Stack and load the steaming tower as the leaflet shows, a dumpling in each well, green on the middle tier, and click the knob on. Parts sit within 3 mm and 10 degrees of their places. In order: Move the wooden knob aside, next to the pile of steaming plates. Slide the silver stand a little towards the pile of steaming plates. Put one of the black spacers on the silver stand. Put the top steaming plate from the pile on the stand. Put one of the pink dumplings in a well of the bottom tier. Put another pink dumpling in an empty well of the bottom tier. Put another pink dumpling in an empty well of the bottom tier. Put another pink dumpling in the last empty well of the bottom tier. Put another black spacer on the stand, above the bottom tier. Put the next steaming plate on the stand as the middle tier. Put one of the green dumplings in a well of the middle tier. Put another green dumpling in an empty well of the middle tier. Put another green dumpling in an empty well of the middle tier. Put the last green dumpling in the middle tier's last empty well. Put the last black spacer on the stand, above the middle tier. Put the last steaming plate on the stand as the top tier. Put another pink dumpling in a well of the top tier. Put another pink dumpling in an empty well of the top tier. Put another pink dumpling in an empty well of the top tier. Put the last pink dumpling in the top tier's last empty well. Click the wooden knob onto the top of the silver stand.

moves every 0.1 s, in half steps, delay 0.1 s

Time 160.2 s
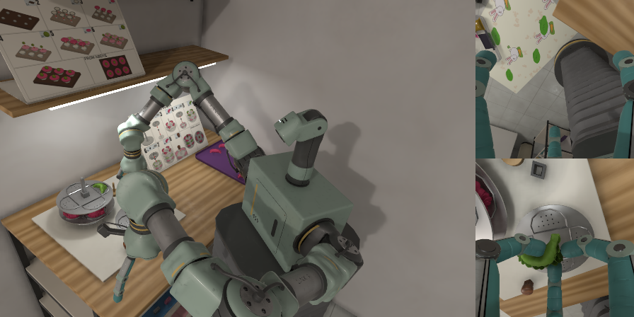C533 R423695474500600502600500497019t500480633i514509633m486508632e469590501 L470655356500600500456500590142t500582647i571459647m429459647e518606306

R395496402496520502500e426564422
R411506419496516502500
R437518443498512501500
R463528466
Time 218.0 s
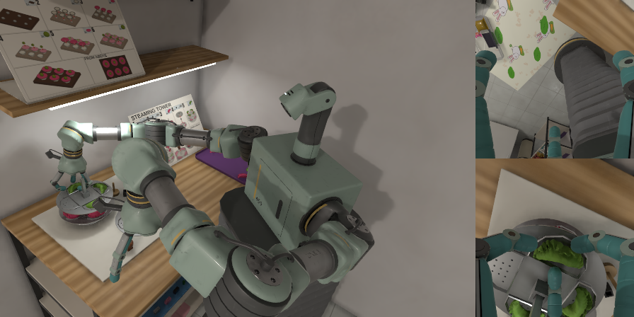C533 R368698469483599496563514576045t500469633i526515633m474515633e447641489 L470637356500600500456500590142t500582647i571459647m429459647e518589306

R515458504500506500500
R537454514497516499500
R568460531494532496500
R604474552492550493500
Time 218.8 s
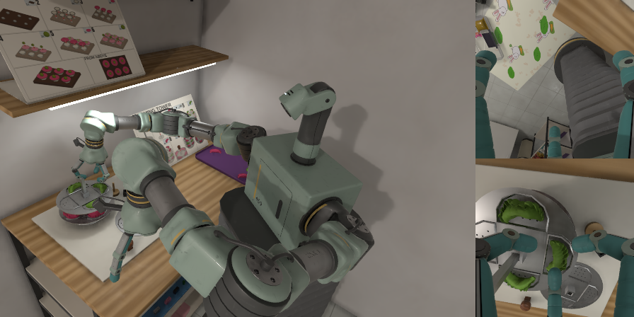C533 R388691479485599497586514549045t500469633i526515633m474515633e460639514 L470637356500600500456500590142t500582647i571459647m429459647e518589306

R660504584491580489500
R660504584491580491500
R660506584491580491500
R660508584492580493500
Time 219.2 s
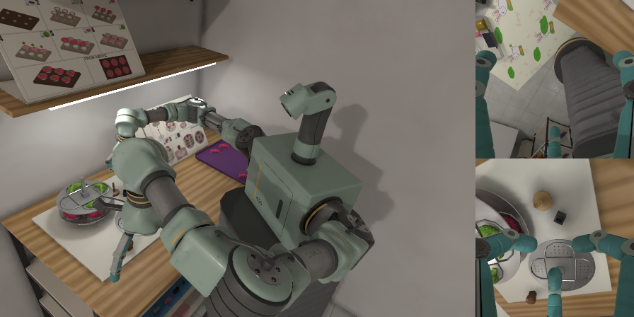C533 R414692493489599497599511506045t500469633i526515633m474515633e479632535 L470637356500600500456500590142t500582647i571459647m429459647e518589306

R660508584492580493500
R658510585492580493500
R658512585492578493500
R657514586493578494500e619416517
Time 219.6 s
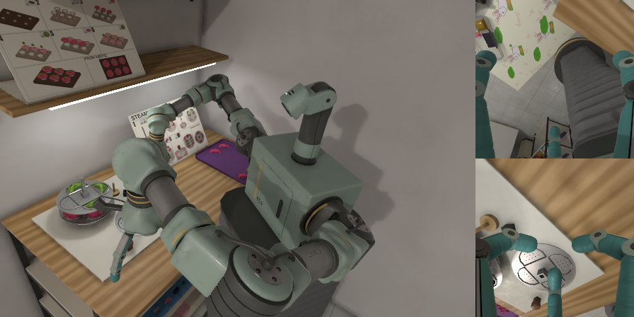C533 R440694506491600498592508462045t500469633i526515633m474515633e499608544 L470637356500600500456500590142t500582647i571459647m429459647e518589306

R657514586496576495500
R657516586496576495500
R657518586496576495500
R657518586496576495500
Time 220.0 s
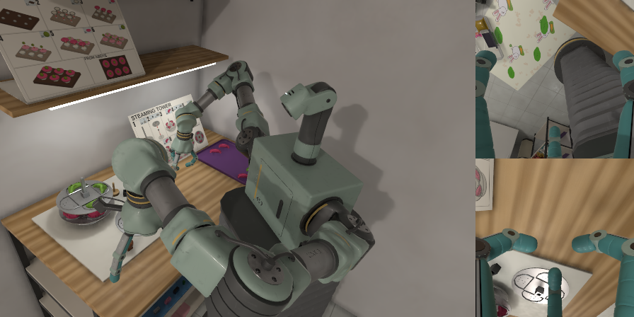C533 R465697520493600499568504426045t500469633i526515633m474515633e519594546 L470637356500600500456500590142t500582647i571459647m429459647e518589306

R655518586496576495500
R655520586498576495500e622484489
R655522586498576495500
R655524586498576495500
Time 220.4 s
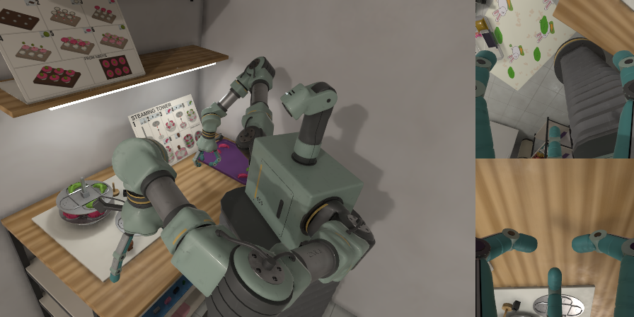C533 R491700534494600499530501405045t500469633i526515633m474515633e540589545 L470637356500600500456500590142t500582647i571459647m429459647e518589306

R654526585498574495500e573484478
R652530585498574495500e536476482
R650532586499572494500e510478487
R647536588502572495500e515500495
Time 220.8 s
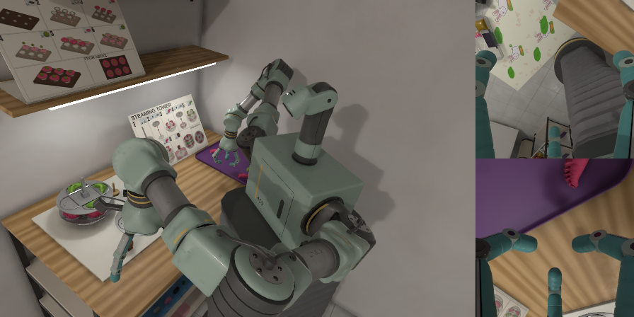C533 R516705548497600498488498401045t500469633i526515633m474515633e555587541 L470637356500600500456500590142t500582647i571459647m429459647e518589306

R640538582502566495500e541526499
R624542572503556497500e557544501
R600544556501544497500e556552503
R569544537501530497500e536550506
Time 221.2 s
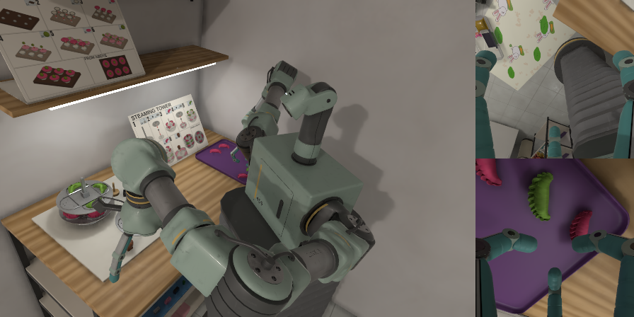C533 R539712561499600500451499413045t500469633i526515633m474515633e561589540 L470637356500600500456500590142t500582647i571459647m429459647e518589306

R540536521501518497500
R517524510
hold
R503502501
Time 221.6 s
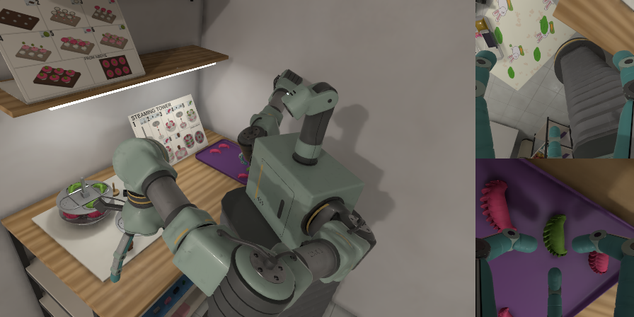C533 R548719566500600500440500420045t500469633i526515633m474515633e566597541 L470637356500600500456500590142t500582647i571459647m429459647e518589306

hold
hold
R500510500
R498522501
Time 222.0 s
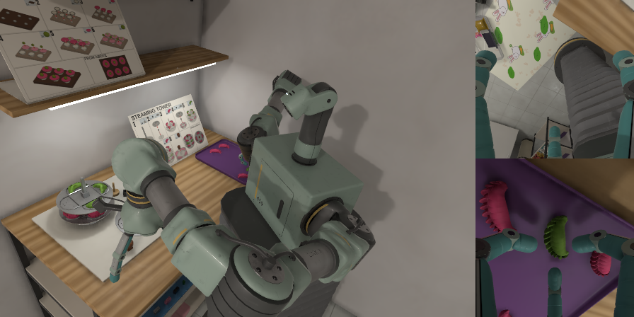C533 R548719567500600500440500420045t500469633i526515633m474515633e566597541 L470637356500600500456500590142t500582647i571459647m429459647e518589306

R496530500
R498530501
R500520500
R502510499
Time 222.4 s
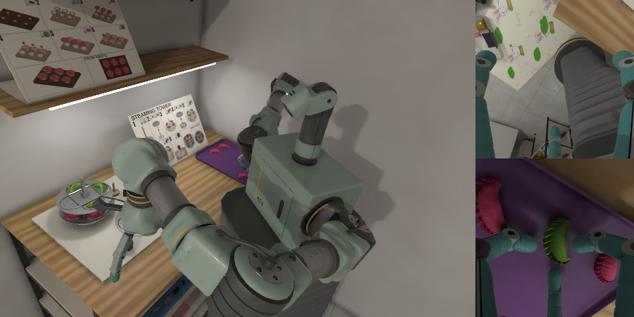C533 R547723567500600500440500420045t500469633i526515633m474515633e564601543 L470637356500600500456500590142t500582647i571459647m429459647e518589306

hold
hold
hold
hold
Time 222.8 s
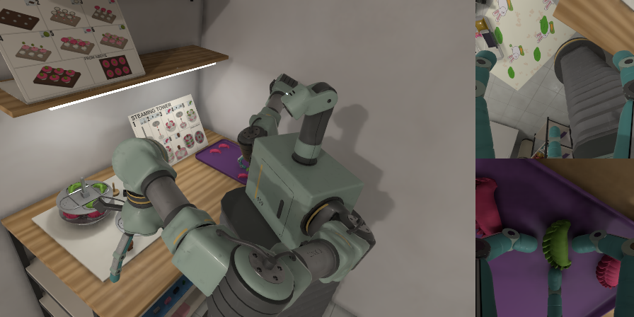C533 R547725567500600500440500420045t500469633i526515632m474515632e564602544 L470637356500600500456500590142t500582647i571459647m429459647e518589306

hold
hold
R500500500i501500500
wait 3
Ri500501501
Rm499500501
Ri498499500m502499500
Rt500502500i496498499m504498499
Rt500502499
Rm502499499
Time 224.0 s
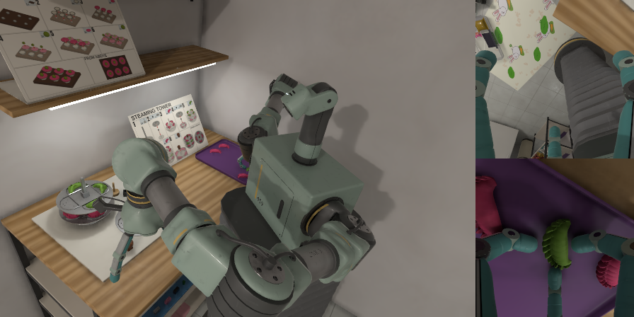C533 R547725567500600500440500420043t500470633i525514632m475514632e564602544 L470637356500600500456500590142t500582647i571459647m429459647e518589306

Rt500499500i503502501m497502501
Rt500498501
Rt500505501i497498501m503498501
Ri493496501m507496501
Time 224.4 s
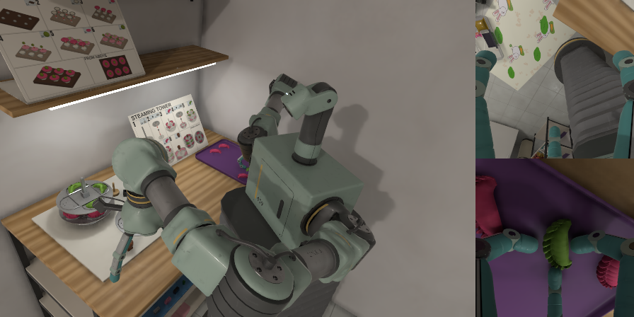C533 R547725567500600500440500420043t500470632i525514632m475515632e563602544 L470637356500600500456500590142t500582647i571459647m429459647e518589306

Rt500506500i494497500m504498500
Rt500504500i496498500m504497500
Ri497498500m503498500
Rt500503500
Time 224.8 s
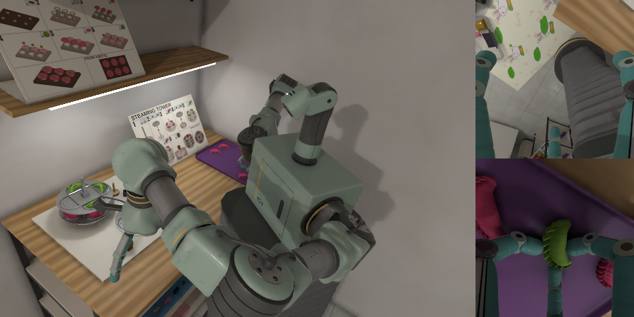C533 R547725567500600500440500420029t500477632i519511632m481511632e564602544 L470637356500600500456500590142t500582647i571459647m429459647e518589306

Rt500503500
Rt500501499i497498499m503498499
Rt500502499i495498498m504498498
Rm504498498
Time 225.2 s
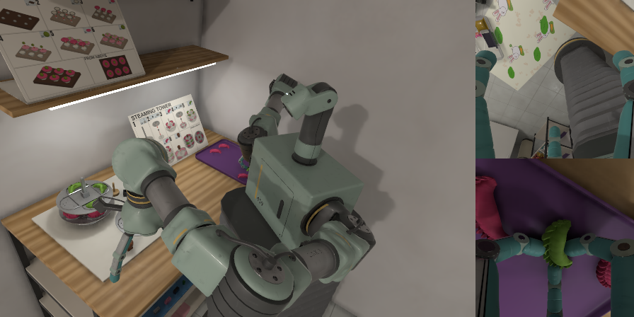C533 R547725567500600500440500420024t500479632i517510632m483510632e564602544 L470637356500600500456500590142t500582647i571459647m429459647e518589306

R502490499i496498498
R501474497t500502499m503498499
R489458490500496500500
R467450480500490500500i498499500
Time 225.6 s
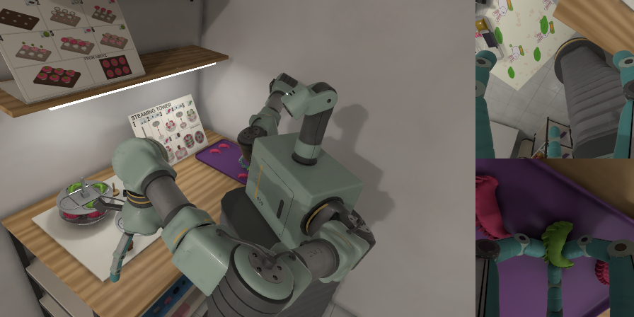C533 R546723567500600500440500420019t500481632i514508631m485508631e564601544 L470637356500600500456500590142t500582647i571459647m429459647e518589306

R433448468497484499500t500501500i499499500m501500500
R398450467497478497500i499500500e417452506
R368454469496474495500i499500500
R350460473494472496500
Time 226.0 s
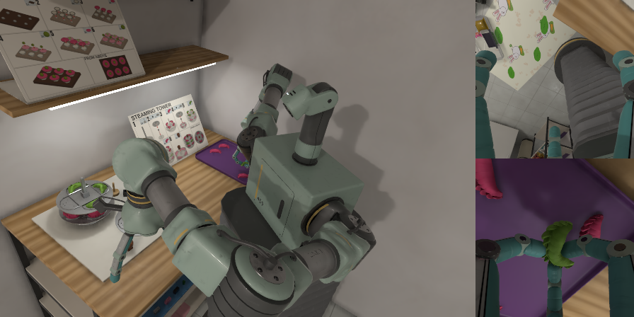C533 R535715562501600499447500415019t500481632i514508632m486508632e556592543 L470637356500600500456500590142t500582647i571459647m429459647e518589306

R341464477493470494500
R339468478493470494500e398500508
R337470479493470494500m500500501e402510506
R337470479494470496500e407522507
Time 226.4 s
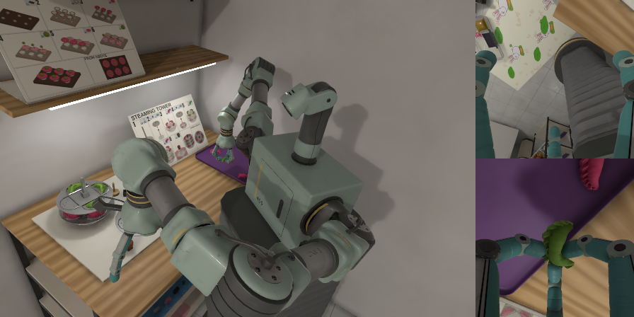C533 R508710559506600496462499407019t500481632i514508632m486508632e538589545 L470637356500600500456500590142t500582647i571459647m429459647e518589306

R336472477494470496500e406528505
R335472475494468496500
R337474468492466497500
R338474461493464499500
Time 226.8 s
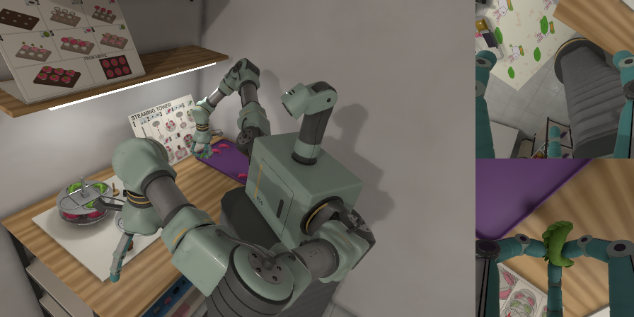C533 R477705556510599494482496402019t500481632i514508632m485509633e518594546 L470637356500600500456500590142t500582647i571459647m429459647e518589306

R344474449493462499500
R349472436496460500500
R359470420496458502500e415564487
R371468402497454503500e424566486
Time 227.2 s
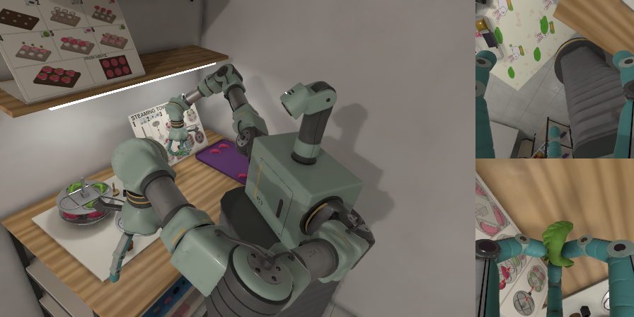C533 R455701548512599493501493400019t500481632i514508632m485509633e506600545 L470637356500600500456500590142t500582647i571459647m429459647e518589306

R391468382500450504500e430570485
R411468365502448505500
R435468349505448506500
R455468340507448506500
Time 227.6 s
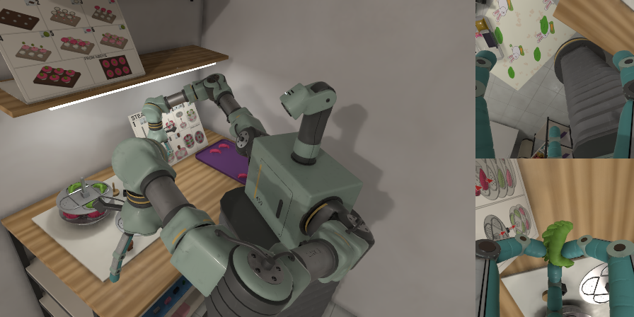C533 R436697529512599496529493405019t500481632i514508632m485509633e495610543 L470637356500600500456500590142t500582647i571459647m429459647e518589306

R470470336510448507500
R479472334511448506500
R481472335511448506500
R480472334512448503500
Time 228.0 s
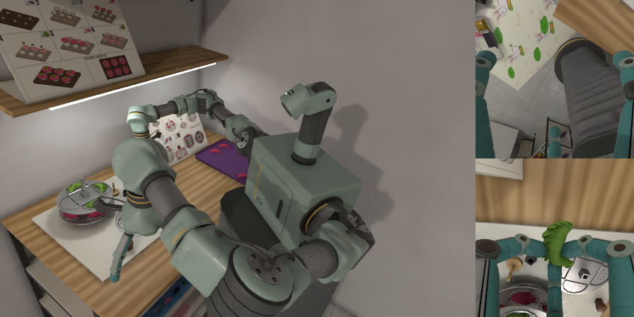C533 R430693503510599505557499418019t500481632i514508632m485508633e485625539 L470637356500600500456500590142t500582647i571459647m429459647e518589306

R471472333512448501500
R458472333511446500500t500500501i500500501e380536374
R438472342508442499500e384496368
R418474355505440496500e391462365
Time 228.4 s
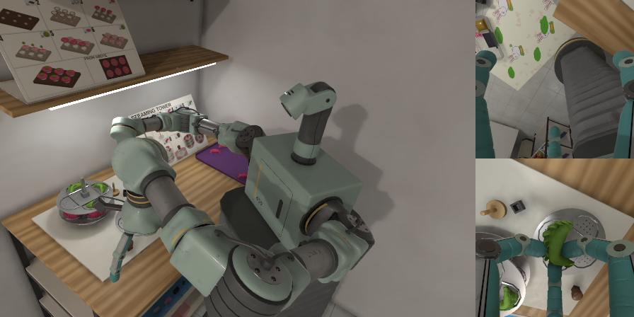C533 R424689476507599513579503438019t500481632i514509633m485508633e468642524 L470637356500600500456500590142t500582647i571459647m429459647e518589306

R397476373500440496500e405444365
R380478389498440496500i499499499m501499499e420438365
R370484405493438499500
R363490414488436499500
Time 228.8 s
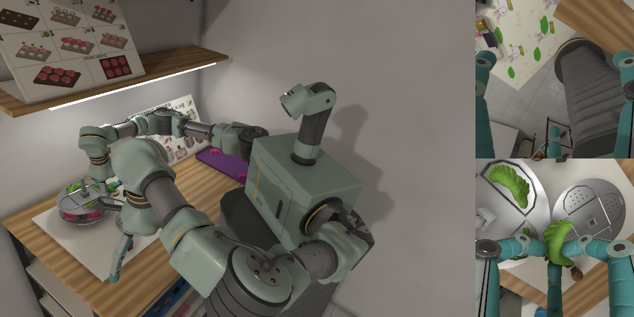C533 R406686455505599516595500469019t500481633i514508633m485508633e451634502 L470637356500600500456500590142t500582647i571459647m429459647e518589306

R365502429485432500500m501500500
R373516445479428503500
R393534471475430509500
R423552499474438511500
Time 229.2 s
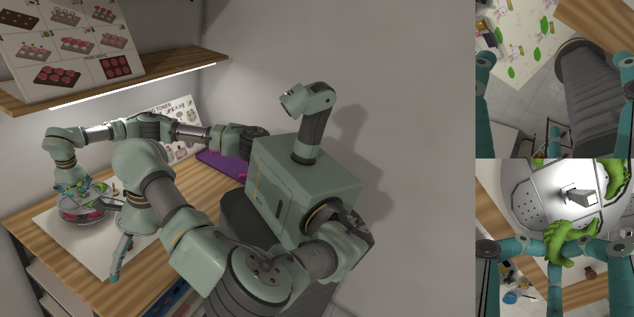C533 R383687444501600508600498507019t500481633i514508632m486508633e443630480 L470637356500600500456500590142t500582647i571459647m429459647e518589306

R455562516477452512500
R479562521484470509500
R493548514
R501528506
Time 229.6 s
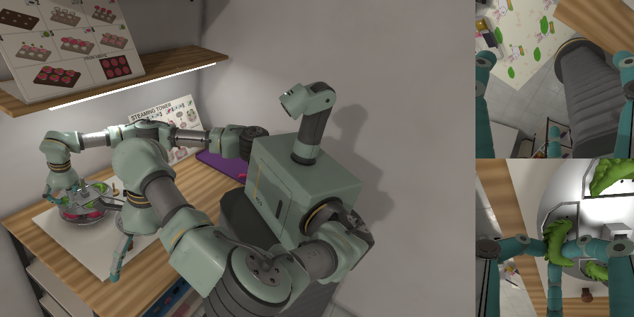C533 R375697445496600496594505533019t500481633i514508632m486508633e443635476 L470637356500600500456500590142t500582647i571459647m429459647e518589306

hold
hold
hold
hold
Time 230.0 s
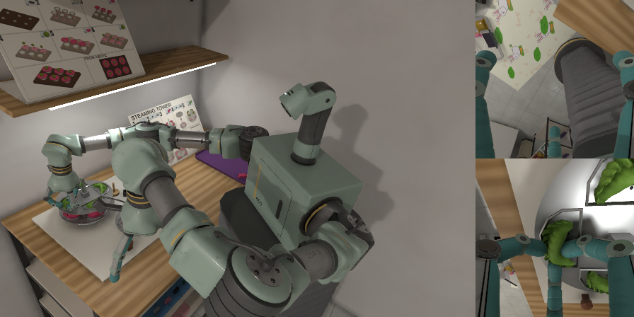C533 R374699445495600495594506534019t500481633i514508632m486508633e443637476 L470637356500600500456500590142t500582647i571459647m429459647e518589306

hold
hold
R506496499
R508494499
hold
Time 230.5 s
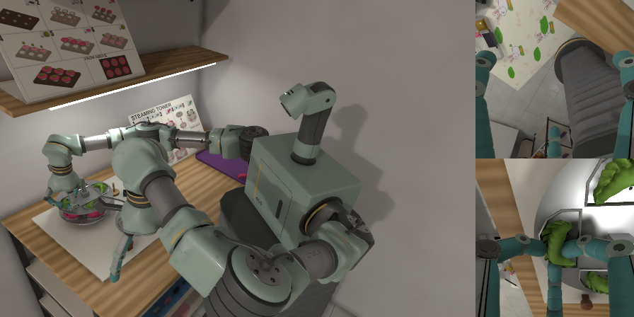C533 R375699445495600495594506534019t500481633i514508632m486508633e443637476 L470637356500600500456500590142t500582647i571459647m429459647e518589306

hold
hold
R505496502
R506496504
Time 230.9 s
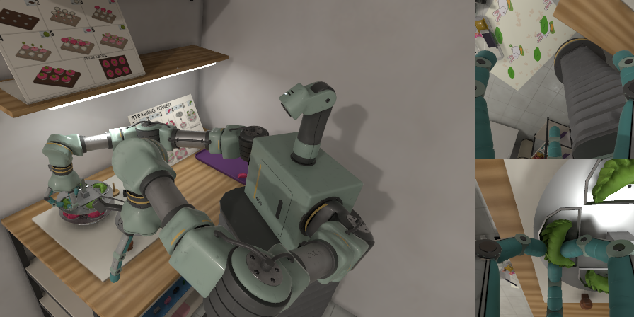C533 R375699445495600495594506534019t500481633i514508632m486508633e443637477 L470637356500600500456500590142t500582647i571459647m429459647e518589306

hold
R507496501
hold
hold
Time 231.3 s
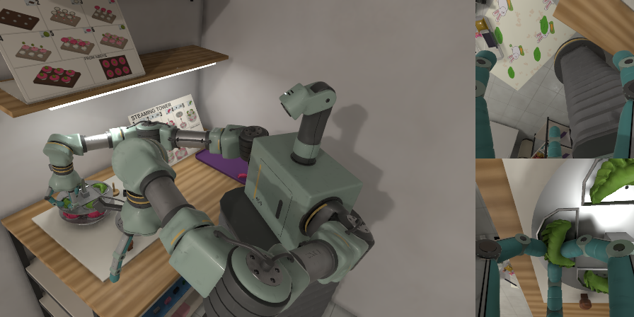C533 R375699446495600495594506534019t500481633i514508632m486508633e443637478 L470637356500600500456500590142t500582647i571459647m429459647e518589306

hold
hold
Ri501500500m499500500
Rt500495500i505503500m495503500
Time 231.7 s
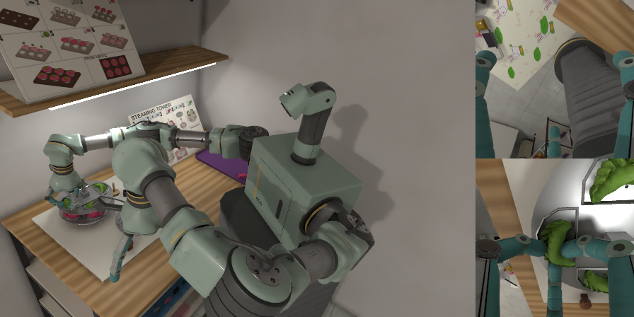C533 R375699446495600495594506533019t500481633i514508632m486508633e443637478 L470637356500600500456500590142t500582647i571459647m429459647e518589306

Rt500490500i510506500m489506500
Rt500489501i511507500m489507500
hold
Rt500497500
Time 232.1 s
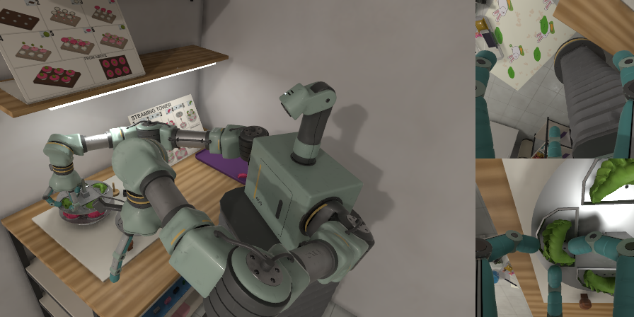C533 R375699446495600495594506534041t500471634i524514632m476514633e443637478 L470637356500600500456500590142t500582647i571459647m429459647e518589306

R504486498t500499499
R504466498t500500499
R507448490507508501500
R513440479518518501500
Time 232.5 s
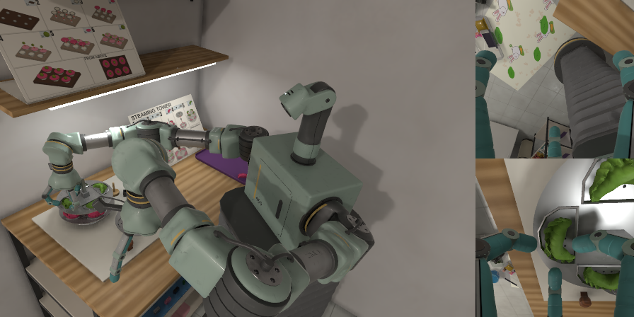C533 R375697446495600496594506533046t500469633i526515632m474516633e443636478 L470637356500600500456500590142t500582647i571459647m429459647e518589306

R529448476523530503500
R553460487520540506500
R574472504516546512500
R588482524508548518500
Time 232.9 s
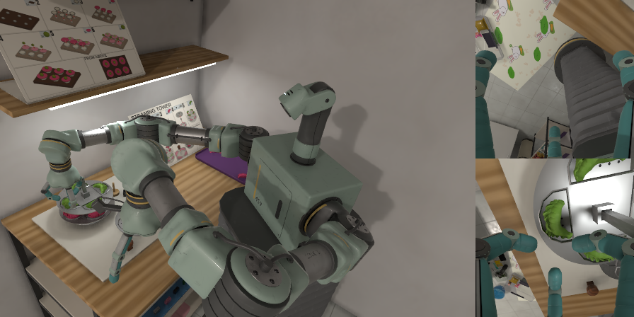C533 R380689443493599508598505518046t500469633i526515632m474516633e443631477 L470637355500600500456500590142t500582647i571459647m429459647e518589306

R595492541497548523500
R600498552486548528500e552536630
R604506572475550533500
R610514595463554539500
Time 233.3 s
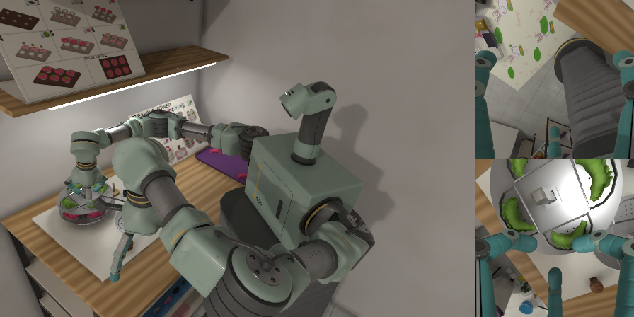C533 R394688450482598509598519491046t500469633i526515632m474516633e448634496 L470637356500600500456500590142t500582647i571459647m429459647e518589306

R608524618454558540500
R598534636454558534500
R581542641457556521500
R560552640463550510500
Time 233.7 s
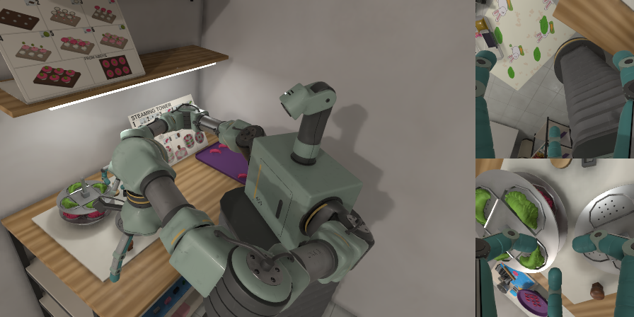C533 R412695472460592495581533451046t500469633i527516632m474516633e476635532 L470637356500600500456500590142t500582647i571459647m429459647e518589306

R542560628469542503500
R526562611475534498500
R512558585482524495500
R500552555489514496500
